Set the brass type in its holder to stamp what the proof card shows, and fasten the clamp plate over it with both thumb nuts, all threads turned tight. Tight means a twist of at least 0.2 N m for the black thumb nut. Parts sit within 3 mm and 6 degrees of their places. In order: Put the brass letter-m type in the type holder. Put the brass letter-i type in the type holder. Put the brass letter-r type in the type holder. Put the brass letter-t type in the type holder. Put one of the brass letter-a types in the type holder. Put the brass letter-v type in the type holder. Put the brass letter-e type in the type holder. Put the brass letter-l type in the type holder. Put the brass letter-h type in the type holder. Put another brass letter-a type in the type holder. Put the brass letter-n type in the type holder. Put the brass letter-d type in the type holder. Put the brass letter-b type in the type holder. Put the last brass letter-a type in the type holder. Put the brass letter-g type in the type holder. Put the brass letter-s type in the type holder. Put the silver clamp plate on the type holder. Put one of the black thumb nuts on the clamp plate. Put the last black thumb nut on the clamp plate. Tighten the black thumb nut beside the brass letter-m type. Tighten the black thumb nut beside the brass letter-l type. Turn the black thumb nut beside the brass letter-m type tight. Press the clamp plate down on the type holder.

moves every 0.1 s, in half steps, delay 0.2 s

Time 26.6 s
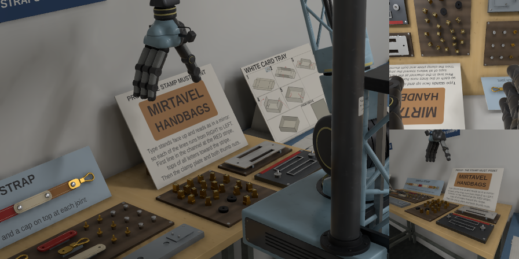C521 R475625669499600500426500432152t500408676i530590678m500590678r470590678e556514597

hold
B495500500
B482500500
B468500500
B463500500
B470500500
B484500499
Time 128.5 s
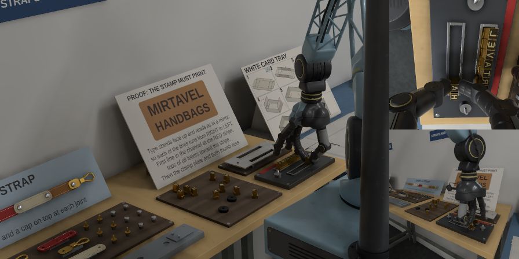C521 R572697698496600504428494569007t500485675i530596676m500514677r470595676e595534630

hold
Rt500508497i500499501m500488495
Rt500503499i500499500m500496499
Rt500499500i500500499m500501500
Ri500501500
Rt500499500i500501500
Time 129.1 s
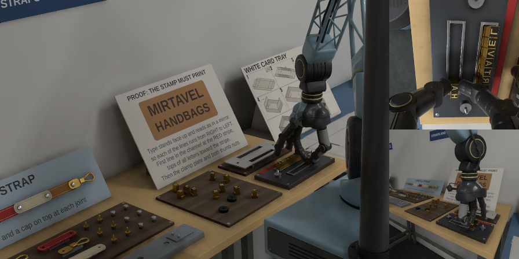C521 R573697698496600504428494569008t500484675i530595676m500515678r470595676e595534630

Rt500499500m500501500
Rt500497500m500503500
Rt500496500m500504500
Rt500496500i500504498m500502500r500504498
Rt500497500i500516491m500501500r500515492
R500498500t500498500i500517490m500501500r500517491
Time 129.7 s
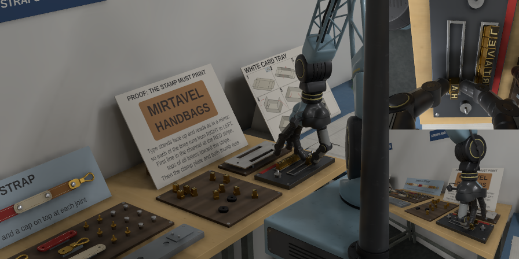C521 R573697698496600504428494569017t500479676i530596675m500520678r470596676e595534630

R500490500i500516490r500516490
R500478500t500499500i500513490r500514490
R496468499500502500500i500511492r500512491
R489462497500506500500i500508494r500509493
R467474490500516500500
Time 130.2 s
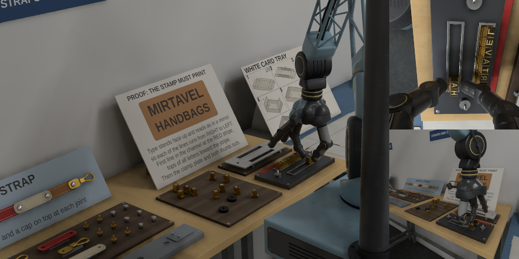C521 R572693698496600504428494569020t500477676i530621660m500520678r470620661e595532627

R446488484500526500500
R426498476498536499500
R412500472498542499500
R405500469501542498500
R402500471501540498500
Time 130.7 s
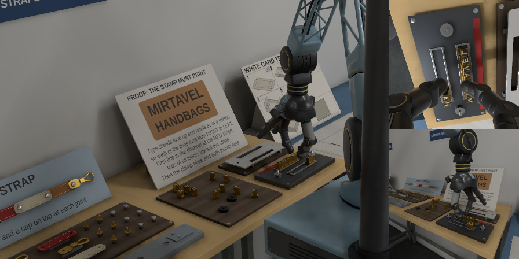C521 R557689693497600504449495586020t500477676i530624657m500520678r470624657e583529623

R402498471500540500500
R402500471500540500500
R403500469500540500500
R401500468500540500500
R400500470502540501500e437504481
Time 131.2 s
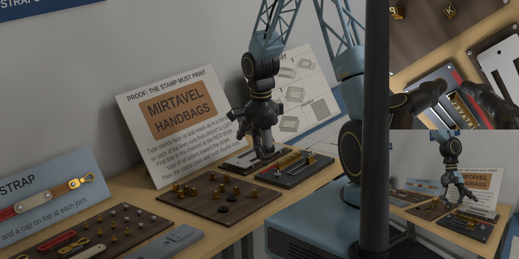C521 R531689685499600505485495599020t500477676i530624657m500520678r470624657e562529618

R399500469502540501500e437506479
R399500468500540500500e432510475
R395500466500542500500
R390500465500544500500
R387500466500548500500
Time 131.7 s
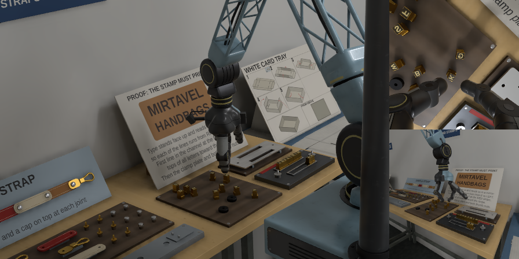C521 R504689676501600505523495597020t500477676i530624657m500520678r470624657e544531611

R387500466500550500500
R399504468500548500500
R420510474502538501500
R446516484501526502500
R473516492499514502500
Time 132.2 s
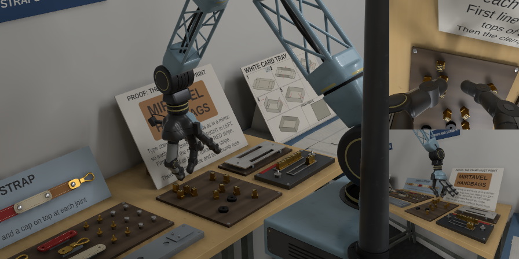C521 R476690667504600504562495579020t500477676i530624657m500520678r470624657e524537603

R492514498
hold
R500500500502500501500
hold
R500500500
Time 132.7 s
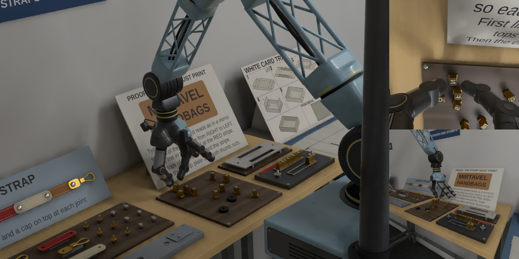C521 R473693666503600504567495574020t500477676i530624657m500520678r470624657e521539603

R500502500
R500506500
R500512500
R500520500
R501524498
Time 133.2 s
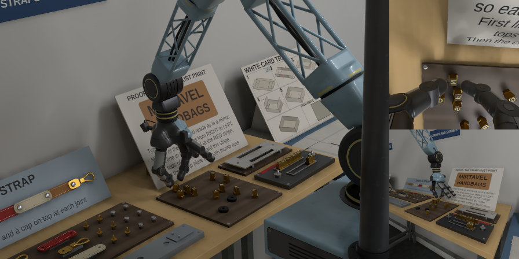C521 R473694666503600504567495574020t500477676i530624657m500520678r470624657e520540603

R501520498
R502510501499502502500
hold
R500500500500500500500
hold
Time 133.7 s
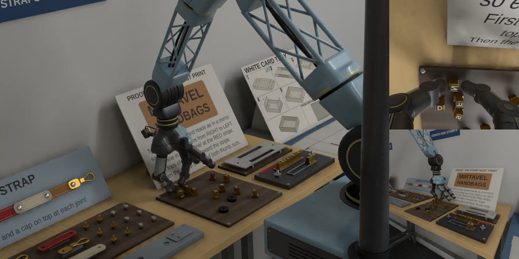C521 R473698666503600504567495574020t500477676i530624657m500520678r470624657e519541605

R500500500
Rt500503500m500498500
Rt500505500m500496500
hold
Rt500505500m500496500
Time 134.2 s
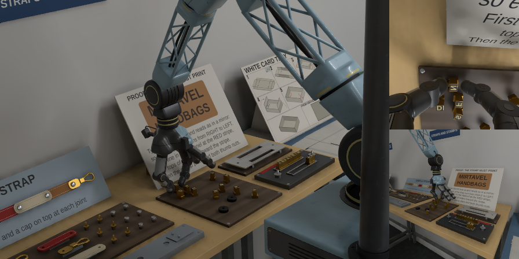C521 R473698666503600504567495574016t500479676i530624657m500519678r470624657e519542605

Rt500505500m500496500
Rt500505500m500496500
Rt500501499m500498499
Rt500505497i500498502m500491496r500497502
Rt500509495i500494505m500485493r500493506
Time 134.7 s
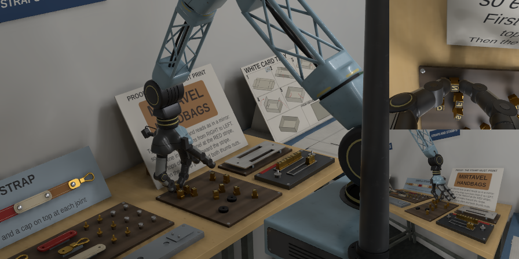C521 R473698666503600504567495574009t500484676i530624657m500516678r470624657e519542605

Rt500511496i500491507m500484493r500493506
R500494500t500510496i500492506r500492506
R500486500i500492506r500492506
R500472500i500492505r500492506
R500458500i500492505r500492505
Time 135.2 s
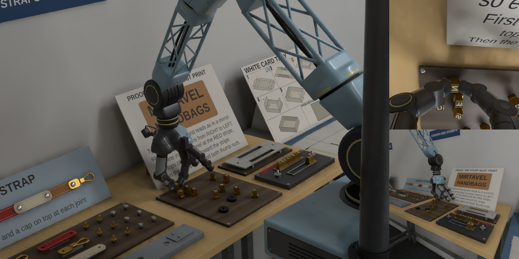C521 R473697666503600504567495574007t500485675i530614665m500515677r470614666e519541604

R508456502500504500500i500492505r500492505
R523468507500512500500i500492505r500494504
R545486511500524500500i500492505r500493504
R569496521498538499500i500493503r500496502
R592500528498548499500
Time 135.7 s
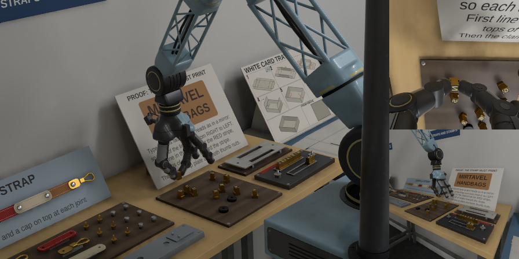C521 R476689667503600504571495570007t500485675i530603673m500515677r470604672e523537601

R615502535500554500500i500497501r500498501
R629502537500558500500i500497501r500497501
R637500539501560498500e541488523
R637502539501560498500e540490527
R637502539501560498500r500497501e536496527
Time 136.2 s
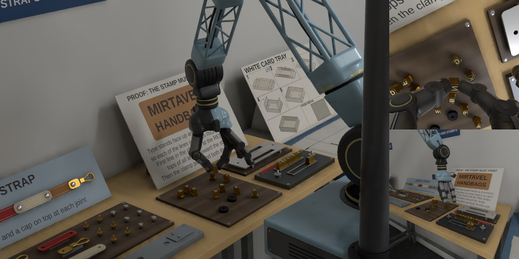C521 R508689677504600502597496524007t500485675i530595676m500515677r470598675e533533605

R637502539500558500500e531500528
R637502539500558500500e532504533
R634502540501560498500e531508536
R630502539499560498500e528512538
R619502534501556498500
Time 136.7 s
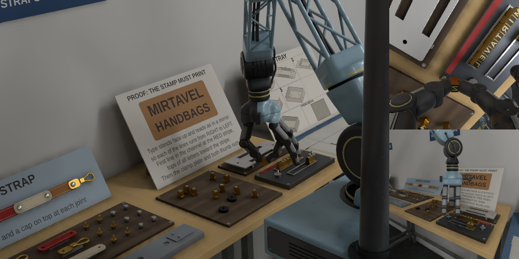C521 R545690688504600499595496468007t500485675i530594676m500515677r470595676e543532613

R600502530501548498500
R573500520501538498500
R546500514501526498500
R525500507501514498500
R510500503
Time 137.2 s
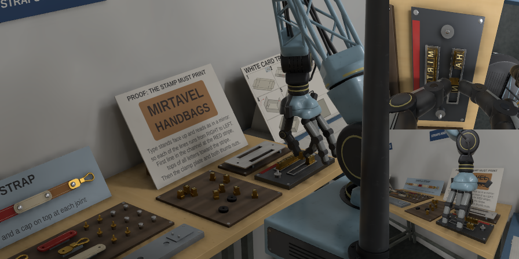C521 R567690694504600497576495435007t500485675i530594676m500515677r470595676e547535620

hold
R500498500500500500500
hold
R499502502
R499508502500502500500
R499516502
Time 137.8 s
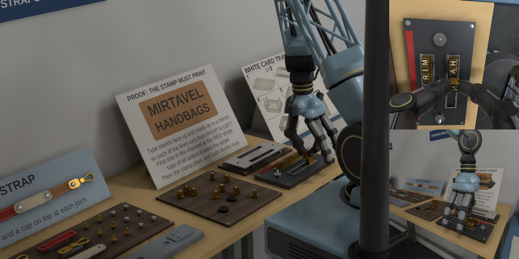C521 R570690695504600497573495432007t500485675i530594676m500515677r470595676e548536622

R499526502
R499528502502500501500
R500522500
R500512500
R503506503
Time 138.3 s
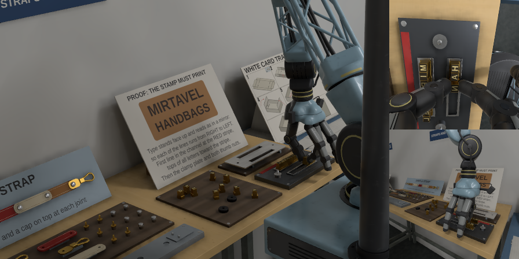C521 R569696695503600497572496431007t500485675i530594676m500515677r470595676e547539625

hold
hold
R502500501
hold
hold
R500500500t500507497m500488495
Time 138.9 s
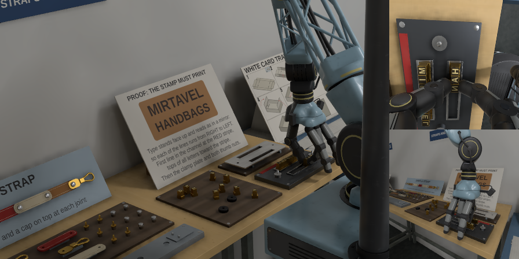C521 R570697696503600497572496431007t500485675i530594676m500515677r470595676e547539626

Rt500502499m500496499
Rt500499500m500501500
hold
Rt500499500m500501500
hold
Rt500497500m500503500
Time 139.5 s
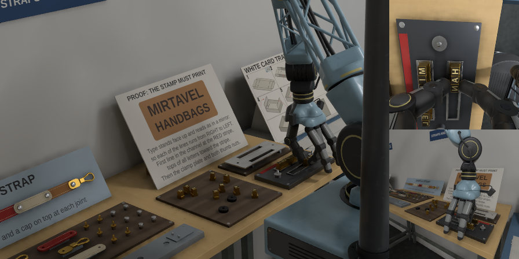C521 R570697696503600497572496431010t500483675i530594676m500516677r470595676e547539626

Rt500496500m500504500
Ri500502499m500503500r500502499
Rt500497500i500514493m500501500r500515492
R500498500t500498500i500520489r500520489
R500490500i500517490m500501500r500519488
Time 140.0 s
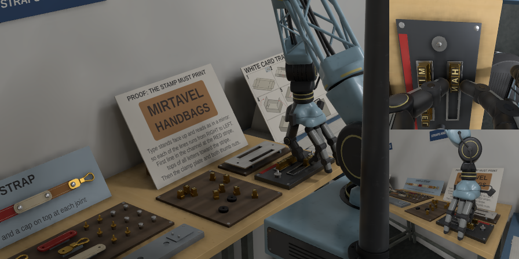C521 R570697696503600497572496431017t500480675i530595676m500520678r470595676e547539626

R500478500t500499500i500515490r500515489
R496468499i500511491r500510492
R489462495i500508494r500507495
R471472487i500504496
R450488479r500501499
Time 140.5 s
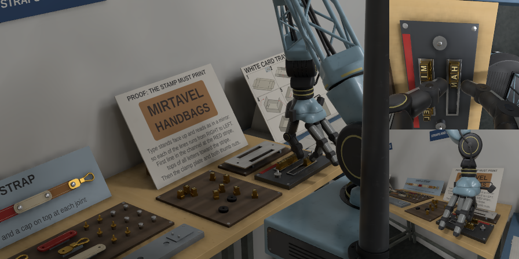C521 R569692696503600498572496431020t500478675i530621661m500521678r470622659e547536622

R424498469i500502498
R400500457498498499500r500502498
R381498450
R370500446500498500500
R367500443
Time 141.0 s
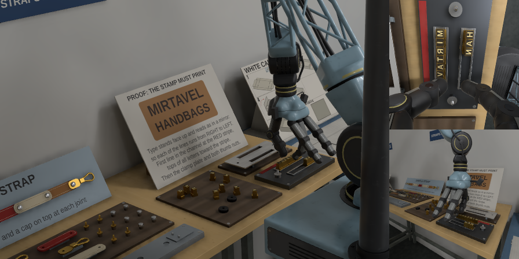C521 R550689688504600497573495432020t500478675i530625657m500521678r470622659e538534612

R365500441499498502500e457496449
R365500443e458500452
R367500443499498502500e454506453
R367500443e452510452
R369500444500498500500e453512455
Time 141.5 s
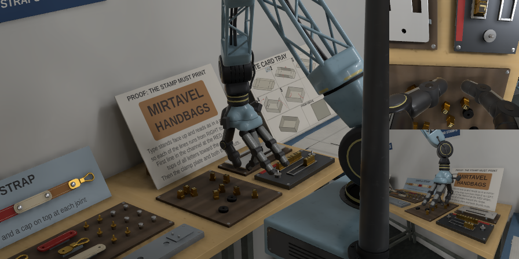C521 R515689672503600497573496432020t500478675i530625657m500521678r470623659e525534597

R380500449e456514460
R392502455499496502500e460516465
R417508464e467516478
R442514476
R468516488
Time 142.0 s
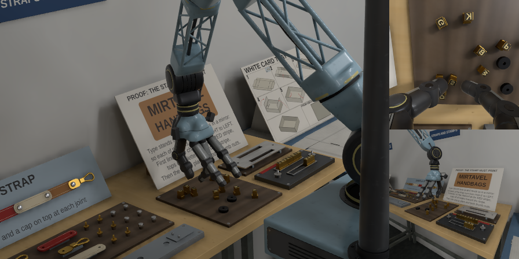C521 R485689659504600497575495434020t500478675i530625657m500521678r470623659e515537588

R487516494
R497510497
hold
hold
hold
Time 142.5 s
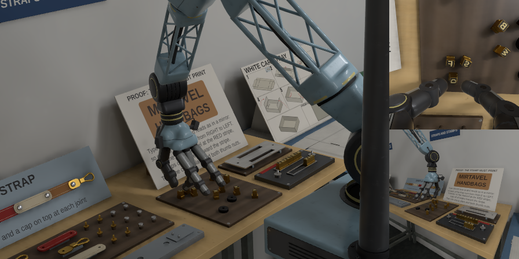C521 R476693656503600497575496434020t500478675i530625657m500521678r470623659e510540586

R501504502
R501510502498498499500
R500518500
R500522500
R500520500
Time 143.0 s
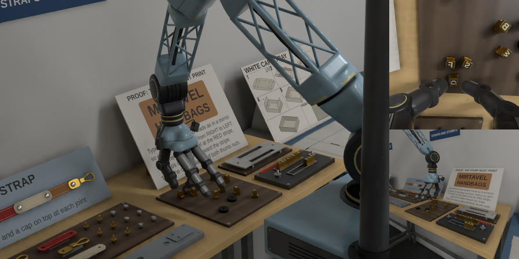C521 R476695656503600496576495435020t500478675i530625657m500521678r470623659e509541588

R500514500
R500506500
hold
hold
R500500500t500503500m500498500r500502498
Rt500504500m500496500
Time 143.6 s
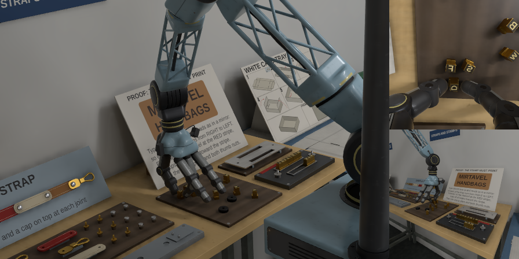C521 R476698656503600496576495435020t500478675i530625657m500521678r470623659e508543589

hold
Rt500504500m500496500
Rt500504500m500496500
Rt500504500m500496500
Rt500499500m500501500
Rt500503499i500498502m500494498r500502498
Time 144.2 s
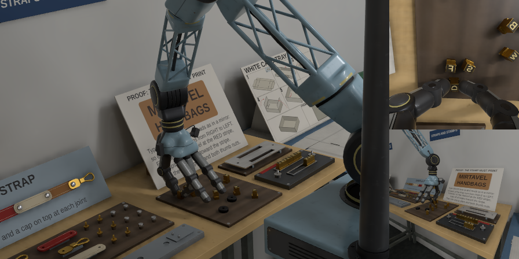C521 R476698656503600496576495435010t500483676i530625657m500516678r470622660e508543589

Rt500507497i500493506m500487495r500498501
Rt500511496i500493506m500483493r500494505
R500494500i500492506r500493506
R500482500t500511496i500492506r500494504
R502468501i500492506r500495503
R504454501500498500500i500492505r500495503
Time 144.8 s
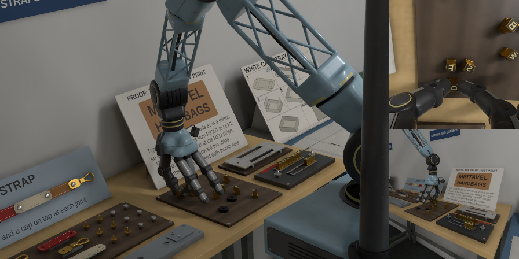C521 R476697656503600496576495435007t500484675i530615665m500514677r470612667e508542588

R511458503500486500500i500492505r500493504
R526472510500468500500i500492505r500492505
R548490521500448500500i500492505r500493504
R567498528500428500500
R579500530500418500500
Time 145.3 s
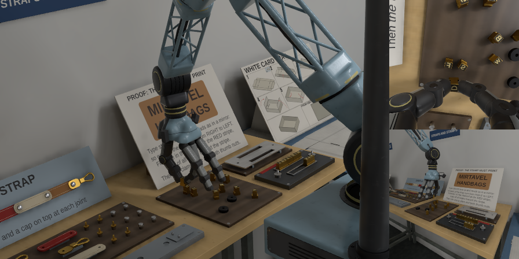C521 R482689658504600497588496453007t500484675i530603673m500514677r470602673e516536588

R584500532500416500500i500498501r500497501
R586500534500418500500
R586500534500420500500r500497501
R584502532501424498500i500499500r500497501
R583500531501426498500
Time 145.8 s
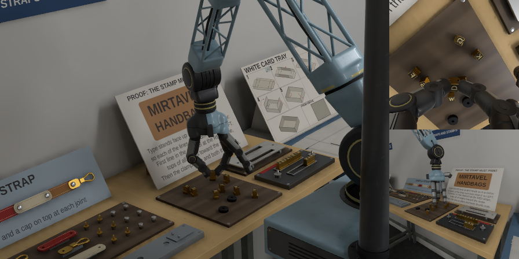C521 R504689667504600501596496528007t500484675i530599675m500514677r470597675e532530599

R581502531500428500500i500498500r500498501
R578500532500430500500i500497501
R575500529500434500500e569490533
R571500528500436500500
R571500528500438500500
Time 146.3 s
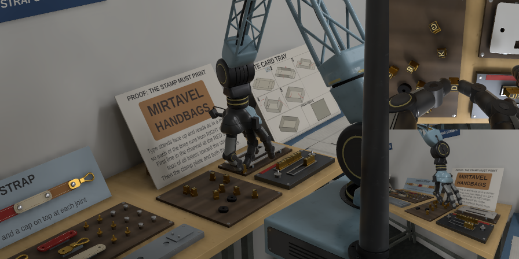C521 R525689675503600505558495581006t500484675i530596676m500514677r470595676e549527608

R569500527500438500500
R565500526500440500500
R567500527500440500500
R567502527500440500500
R565502526500438500500
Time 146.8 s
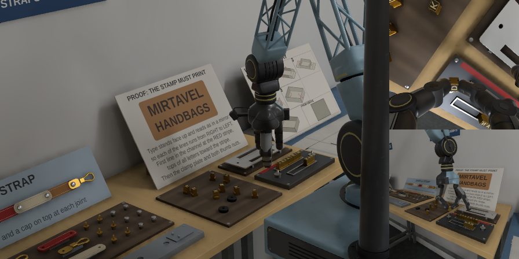C521 R543689683500600506504494600006t500484675i530595676m500514677r470595676e566526615

R565500526500438500500
R565500526500436500500
R563500525500434500500
R556502523500438500500
R543500517500452500500
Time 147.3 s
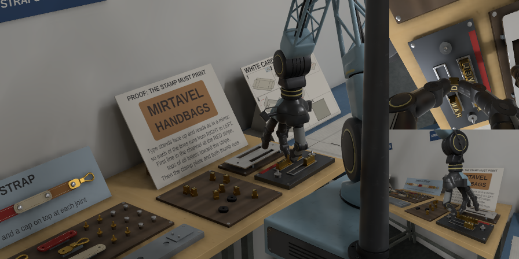C521 R561690690497600505448494585006t500484675i530595676m500514677r470595676e584528621

R528500511500468500500
hold
hold
R498500499500500500500
hold
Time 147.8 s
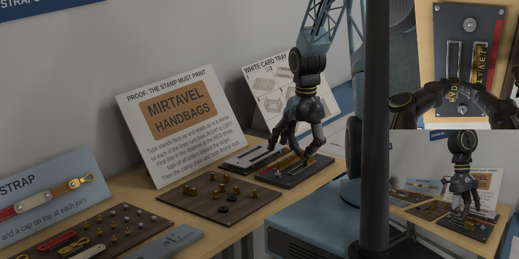C521 R567690693496600504428494569006t500484675i530595676m500514677r470595676e592529623

hold
R500504500500496500500
R500512500500492500500
R500522500500492500500
R501528498
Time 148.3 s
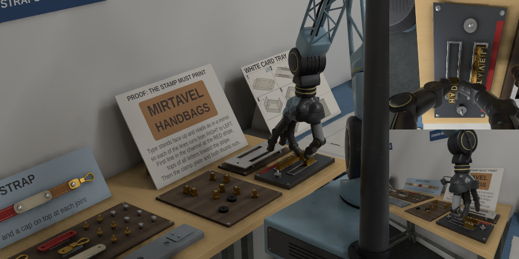C521 R567691693496600504425494566006t500484675i530595676m500514677r470595676e592530624

R501524498
R502516501
R501508502
R503504503
R503502503
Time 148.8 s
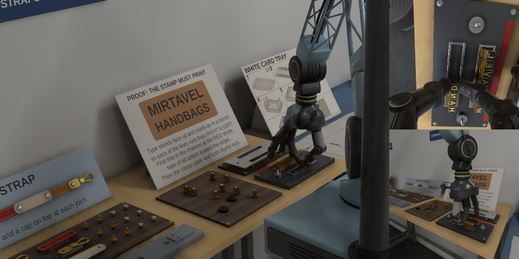C521 R568696693496600504424494565007t500484675i530595676m500514677r470595676e592532628

hold
R500500500
hold
Rt500508497m500488496
Rt500503499m500496499
Rt500499500m500501500
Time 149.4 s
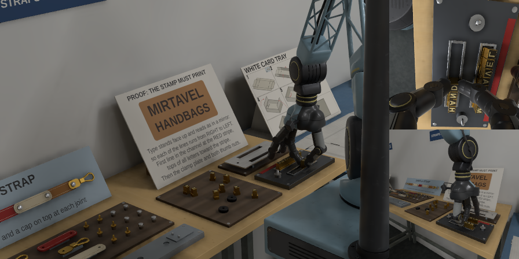C521 R568697693496600504424494565007t500484675i530595676m500514677r470595676e592533628

hold
Rt500499500
Rt500499500m500500499
Rt500497500m500503500
Rt500495500m500504500
Rt500496500i500502499r500502499
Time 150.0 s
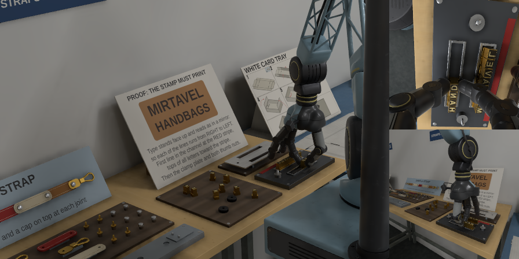C521 R568697693496600504424494565011t500482676i530595676m500516677r470595676e592533628

Ri500515492m500502500r500515492
R500498500i500520489r500517491
R500488500i500519488m500501500r500519488
R500478500i500515489r500515489
R497468497500504500500i500510492r500512490
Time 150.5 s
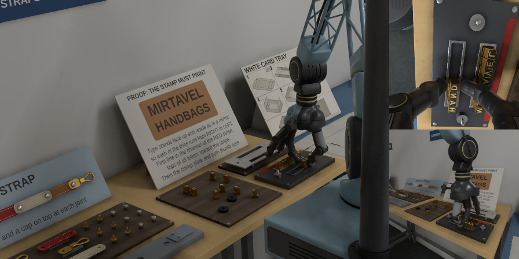C521 R568696693496600504424494565019t500478676i530611668m500520678r470609669e592532627

R489464495500512500500i500506495r500508494
R469474484500532500500i500503497
R451490475500554500500
R440498471500562500500
R438500471500562500500e439492482
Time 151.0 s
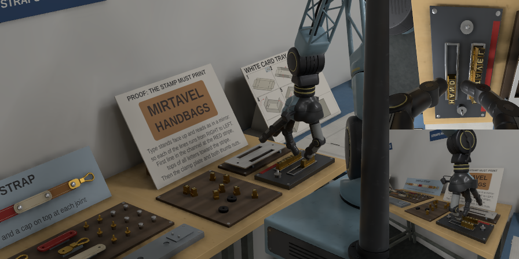C521 R565689691496600505432494573020t500478676i530623658m500520678r470624657e589528622

R440498471500562500500r500500499
R438498469500560500500
R435500468500560500500r500501499
R435500468500558500500
R435500468500558500500
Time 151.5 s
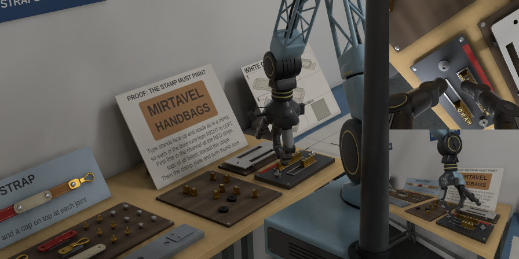C521 R549689684499600506484494598020t500478676i530624657m500520678r470623658e572526616

R435500468500560500500
R433500467500560500500
R432500469498560499500
R433500467500560500500
R431500467500564500500
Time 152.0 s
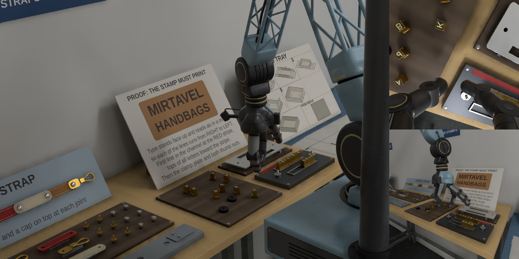C521 R529689674502600506544494590020t500478676i530624657m500520678r470625657e552526608

R431500465500570500500
R433502467500570500500
R438508471500566500500
R449514476499556502500e458514487
R469518486499534502500e473512498
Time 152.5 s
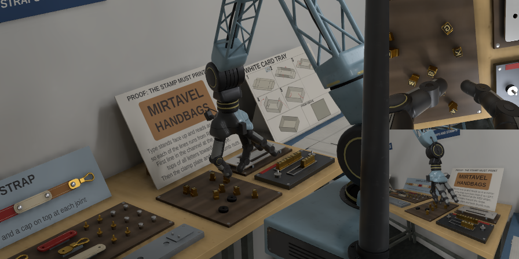C521 R513689666504600503585495552020t500478676i530624657m500520678r470625657e538528600

R487516496500514500500e486510504
R496510499500504500500e494506505
hold
hold
R502504499
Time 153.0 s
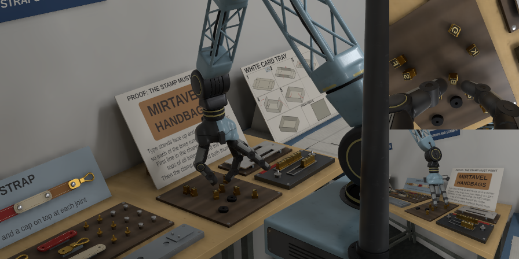C521 R505693662505600502596495526020t500478676i530624657m500520678r470625657e531531599

R501510498
R500518500
R500522500
R500518500
R500512500
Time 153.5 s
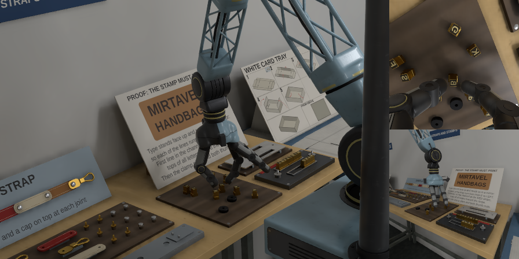C521 R505696662504600502596495526020t500478676i530624657m500520678r470625657e530532601

R500506500
hold
hold
hold
Rt500503500m500497500
Rt500505500m500496500
